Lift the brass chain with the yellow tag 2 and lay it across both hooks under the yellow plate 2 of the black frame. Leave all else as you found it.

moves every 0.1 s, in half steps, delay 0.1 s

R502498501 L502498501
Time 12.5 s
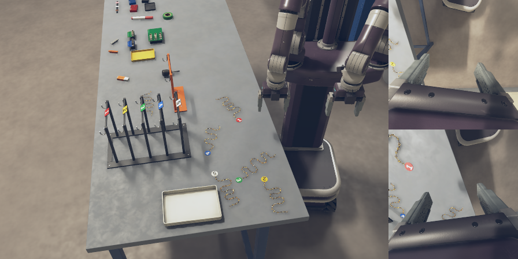C546 R563774534500600499600500494094e579662575 L622756506500600501600500493094e657665555

B504496504
B513487513
B523477524
B532469532
B535466535
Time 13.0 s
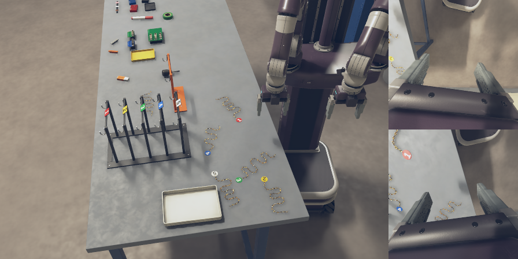C546 R559773522500600499600500500094e572662562 L620756498500600501600500500094e651665548

B533468533
L505498504 B525475525
B513487514
hold
hold
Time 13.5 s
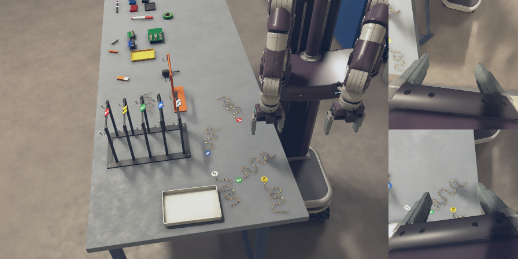C546 R554774505500600500600500508094e565662548 L616756486500600501600500507094e645664540

hold
hold
hold
hold
hold
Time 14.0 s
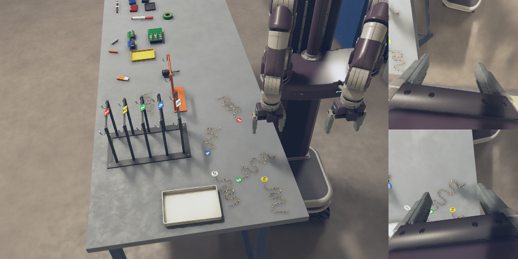C546 R554774505500600500600500508094e564662548 L616757486500600501600500507094e645665540

R503496503500502500500
R505500488500508500500
R505504468498518499483
R508506449497530500500
R509508435497538500472
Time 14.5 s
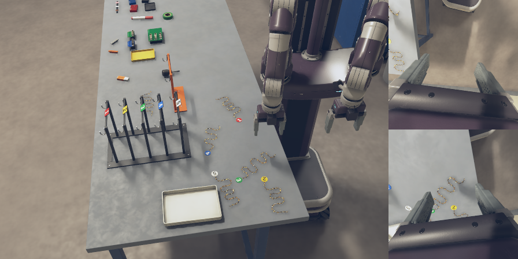C546 R555775499500600499600500494077e564664543 L617756486500600501600500507094e645665540

R514510416497548497500
R516510402495558496483
R517512395496562499500
R515512393496564499482
R515512393494562498500
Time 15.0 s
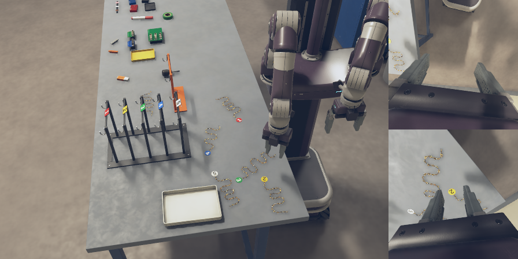C546 R559778472501600497583498444023e565674524 L617756486500600501600500507094e645665540

R517512395493562499500
R517516397493562499500
R516520402493562496500
R512526409493564496500
R512532419494562498500
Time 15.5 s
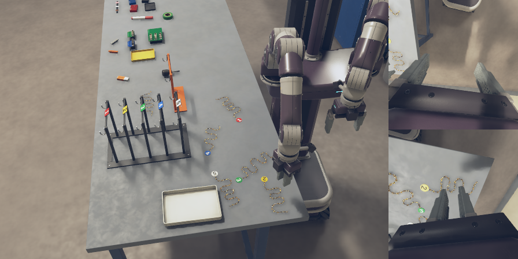C546 R563784445500600493537494407024e566689507 L617756486500600501600500507094e645665540

R512534435494554498500
R508530452494544498500
R505524468494532498500
R502520481496524499500
R502510491
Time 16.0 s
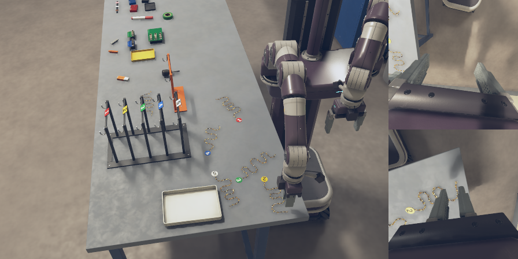C546 R565792433499600491500491400024e568702499 L617756486500600501600500507094e645665540

R501502498497504500500
hold
hold
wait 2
R503496503
hold
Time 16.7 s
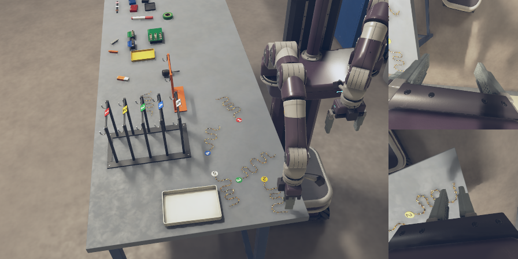C546 R565793432499599490498490401024e568702499 L617756486500600501600500507094e645665540

hold
R500496503
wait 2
R500508500
R498520499
R498530499498500499500
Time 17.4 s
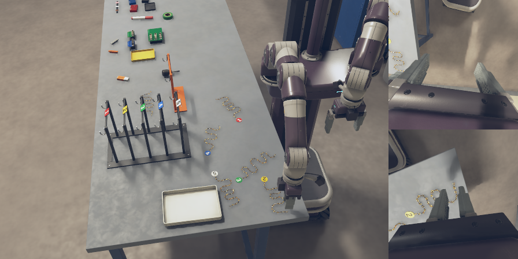C546 R565794432499599490498490401024e568704498 L617756486500600501600500507094e645665540

R498534496
R498534496
R500526497
R500518500500500500500
R502510501
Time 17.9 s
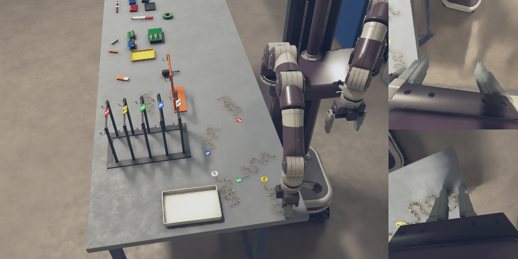C546 R564803430499599490498490401024e567710496 L617756486500600501600500507094e645665540

R502504501
R500502503500500500476
hold
hold
hold
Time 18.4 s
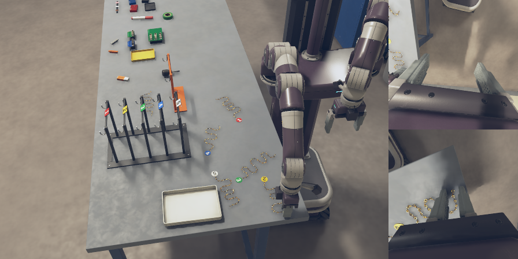C546 R564803430500600490498490401024e567711496 L617756486500600501600500507094e645665540

hold
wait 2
R502502501
hold
hold
R498490506497498500500
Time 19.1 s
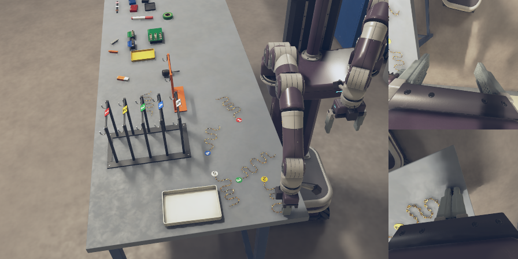C546 R564803431499599490498490401005e567711496 L617756486500600501600500507094e645665540

R494480511496494502500
R490464518495490503500
R488450524493488505500
R484436529491484508500
R482428532491480508500
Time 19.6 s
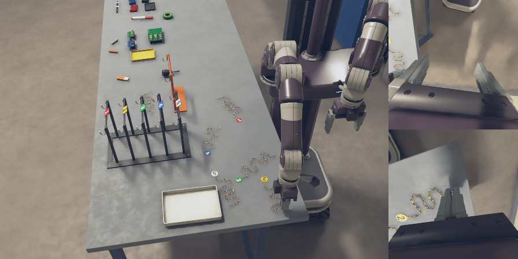C546 R561795434498599484507484401005e566697502 L617756486500600501600500507094e645665540

R482424532491478508500
R483424530491478511500
R484422526490480512500
R487420523491480511500
R488418521491478511500
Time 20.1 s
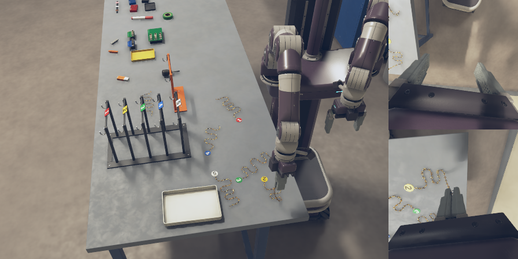C546 R556775442493596472528475407005e565679516 L617756486500600501600500507094e645665540

R489418520490478512500
R490418518490480512500
R490416515491480514500
R493416512490480515500
R495416509490480515500
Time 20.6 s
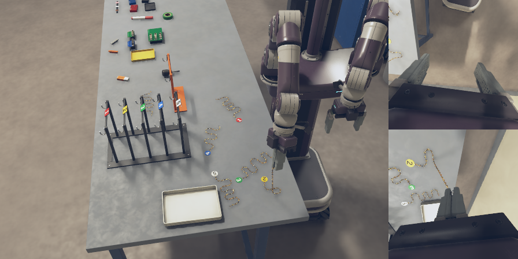C546 R553753446489591461548471417005e566667531 L617756486500600501600500507094e645665540

R498416506493482515500
R499414504493482515500
R499414504492482516500
R500416503492482516500
R500416503492482516500
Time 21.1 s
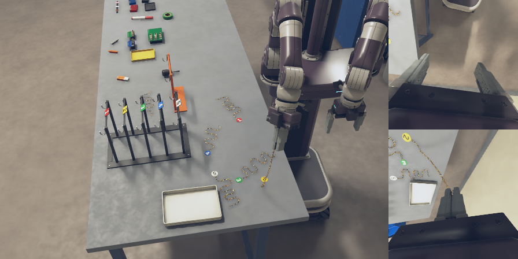C546 R552730448483586451566473430005e568660543 L617756486500600501600500507094e645665540

R499416504492482516500
R499416504490482515500
R499418504490482515500
R500428503493484515500
R500440503494488511500
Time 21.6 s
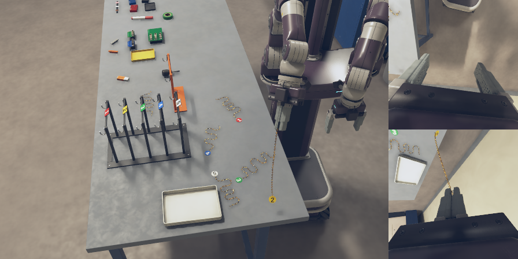C546 R551708448480578441581479445005e569657551 L617756486500600501600500507094e645665540

R500456503496490507500
R500468503498494506500
R502482501497496503500
hold
hold
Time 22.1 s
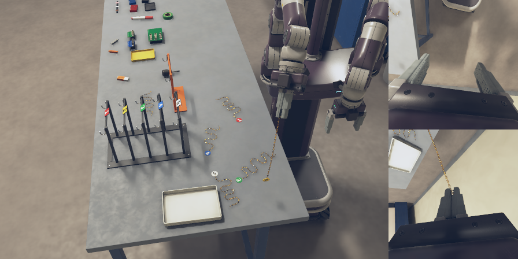C546 R551699448480576438585482451005e569656553 L617756486500600501600500507094e645665540

hold
hold
hold
hold
hold
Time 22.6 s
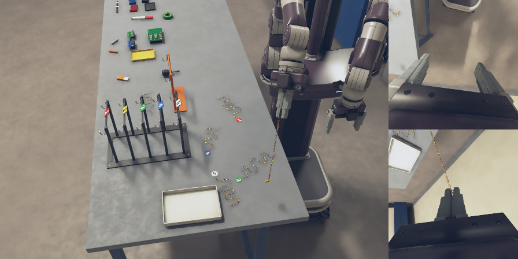C546 R551699448480576438585482451005e569656553 L617756486500600501600500507094e645665540

hold
hold
hold
R491496505502500504500
R479496506502498507500
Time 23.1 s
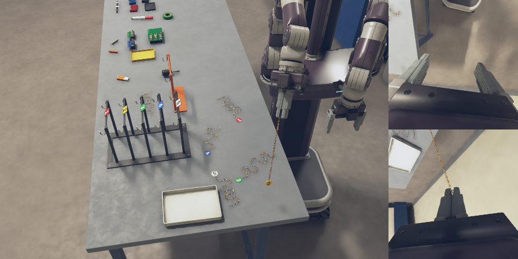C546 R551699448480576438585482451005e569656553 L617756486500600501600500507094e645665540

R467498509504494511500
R456498513507492514500
R445496514509492518500
R430496515511492522500
R418496518512488526500
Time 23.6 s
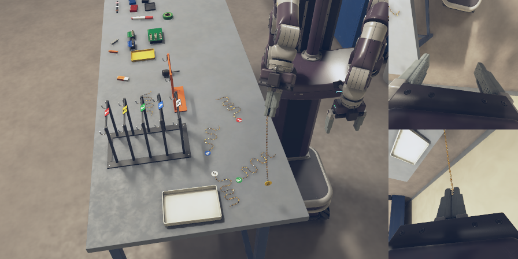C546 R541699450476576440589494456005e567656553 L617756486500600501600500507094e645665540

R409494519513486529500
R405494521514486530500
R404496522516488531500
R404494522515488533500
R405494521513486531500
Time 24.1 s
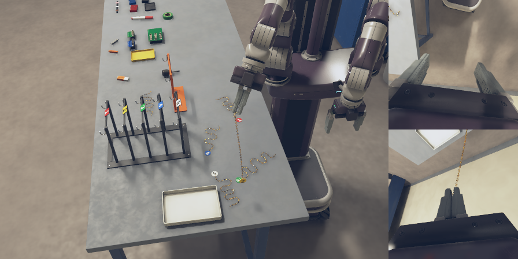C546 R516698455463576446592522469005e562657550 L617756486500600501600500507094e645665540

R405494521513486531500
R405494521514486530500
R404494519514486530500
R403494521513486531500
R404494522515486533500
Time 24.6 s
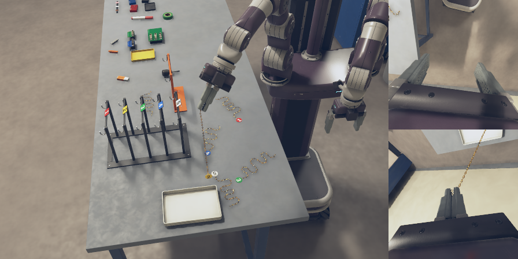C546 R487698460449570450584553488005e553659546 L617756486500600501600500507094e645665540

R405494521515486533500
R405494521513486531500
R405494521513486531500
R404494522513488531500
R404494522513486531500
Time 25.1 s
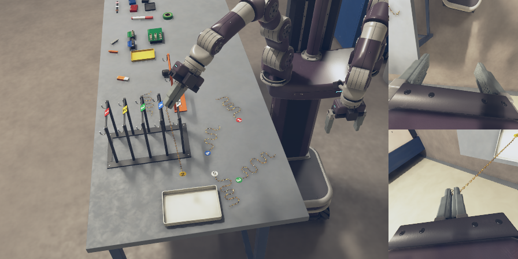C546 R460697465437561451566575508005e543664543 L617756486500600501600500507094e645665540

R407494522514486530500
R407494522514486530500
R412494526517488527500
R418494531519488524500
R424492536522490521500
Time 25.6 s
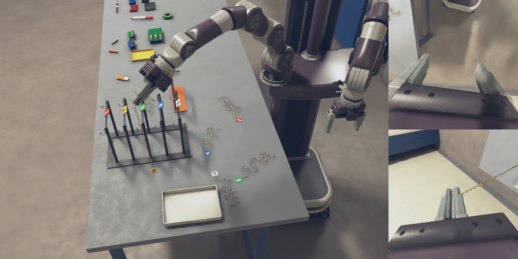C546 R435696470429551451543586528005e529672540 L616756486500600501600500507094e645665540

R429492540523490516500
R438492547524490515500
R447492555524492515500
R459492557524494512500
R470492553524494509500
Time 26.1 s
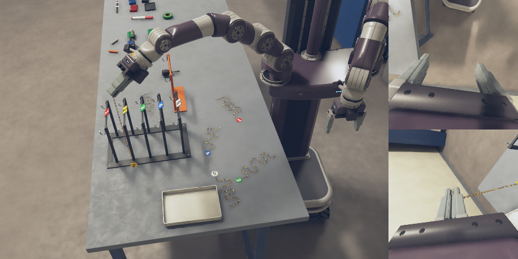C546 R417695482427552456528582551005e518680541 L616756486500600501600500507094e645665540

R479494545519496508500
R484496539515496507500
R491494534511496506500
R497494529506498505500
R502496517502498504500
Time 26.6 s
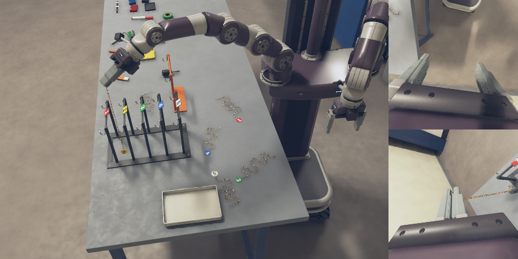C546 R411694493425553461520575564005e516680545 L617756486500600501600500507094e645665540

hold
R503498503
hold
hold
hold
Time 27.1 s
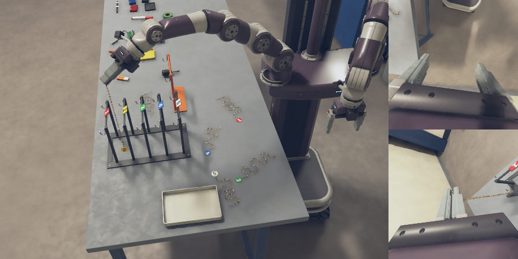C546 R411695494424553461519574564005e516679545 L617756486500600501600500507094e645665540

hold
hold
hold
hold
hold
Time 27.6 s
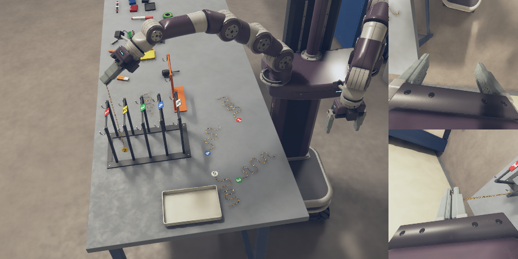C546 R411694494424553461519574564005e516679545 L617756486500600501600500507094e645665540

hold
hold
hold
hold
hold
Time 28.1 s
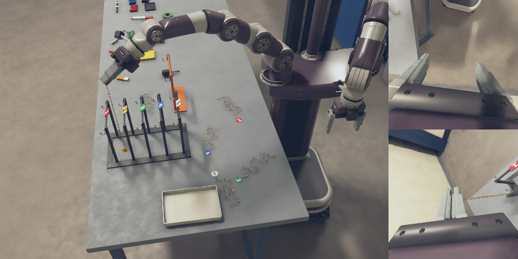C546 R411694494424553461519574564005e516679545 L617756486500600501600500507094e645665540

hold
hold
R503498505
R501498514498502499500
R500500528497504495500
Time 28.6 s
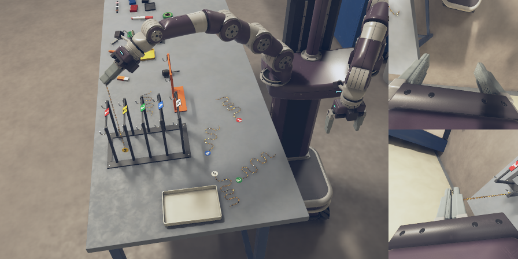C546 R411695494424553461519574564005e516679545 L617756486500600501600500507094e645665540

R499506546495508491500
R499510558495510488500
R496514571493512486500
R495522581491516482500
R494528586491518480500
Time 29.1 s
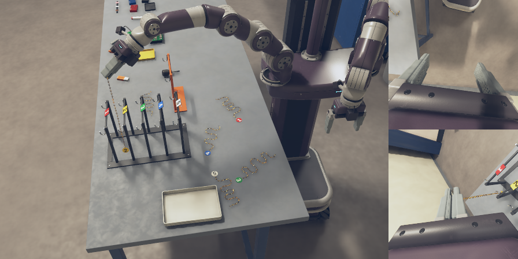C546 R409698509427558464532575557005e516677553 L617756486500600501600500507094e645665540

R494532586491518480500
R495540581492518481500
R495542579491518482500
R494548573491518482500
R497556567491518482500
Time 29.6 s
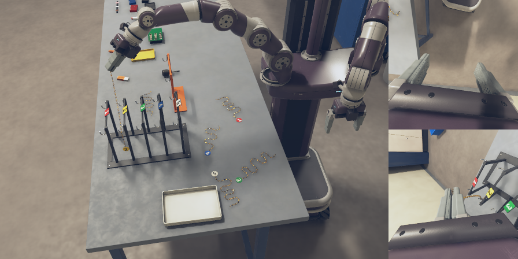C546 R407709530433568470554572543005e513678561 L617756486500600501600500507094e645665540

R497562560488516483500
R499564551487516484500
R501568542487516484500
R503570534489514485500
R501566527490512487500
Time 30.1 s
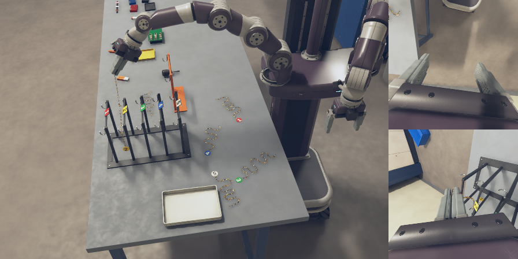C546 R406727544440575472571566526005e509682566 L617756486500600501600500507094e645665540

R502562523492510488500
R502558523493508489500
R501554524495506491500
R501550524496504492500
R501550524498502493500
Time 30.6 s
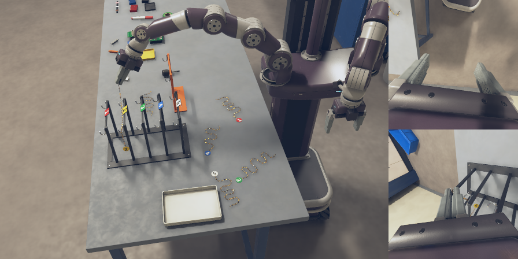C546 R405743550446579471578560517005e505687569 L617756486500600501600500507094e645665540

R501550524
R499548520500500497500
R501552514
R502554504
R505554494
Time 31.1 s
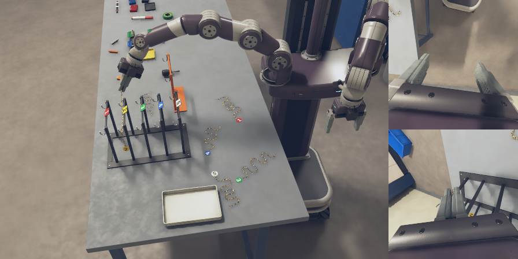C546 R404757555449581471581556515005e501694572 L617756486500600501600500507094e645665540

R506550484
R505540481
R505532481
R506522484
R506516487
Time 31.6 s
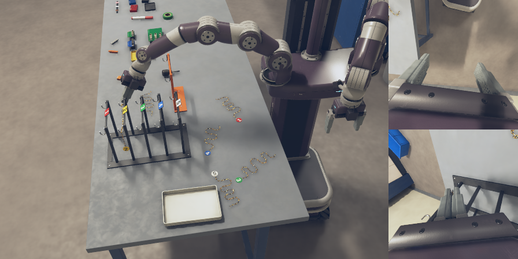C546 R405771551449581471581556515005e499699569 L617756486500600501600500507094e645665540

hold
R504500498
hold
hold
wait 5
R504498501500500500521
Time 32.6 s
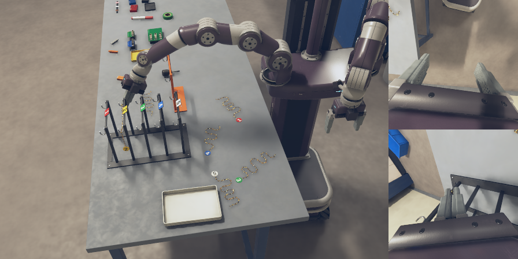C546 R405772549449581471581556515005e499700568 L617756486500600501600500507094e645665540

hold
hold
hold
R502492504
R503482513
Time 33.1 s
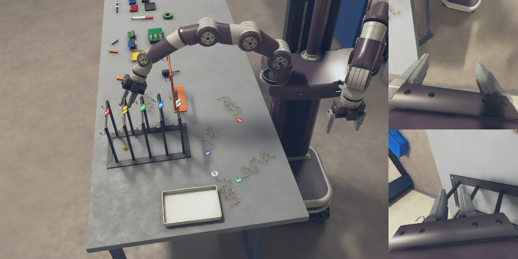C546 R406772549449581471581556515026e500699569 L617756486500600501600500507094e645665540

R506466521
R508450528
R512434530
R515424525
R515418523
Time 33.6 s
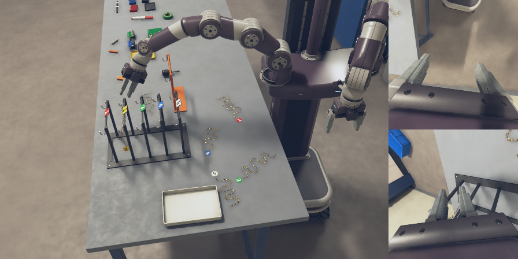C546 R408758556449581471581557515026e504691572 L617756486500600501600500507094e645665540

R516412521500500500500
R516420518
R514438514
R508460509
R505482504
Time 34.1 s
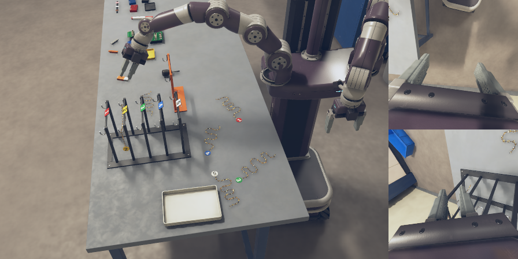C546 R411740560449581471581557515026e509683574 L617756486500600501600500507094e645665540

hold
hold
hold
hold
hold
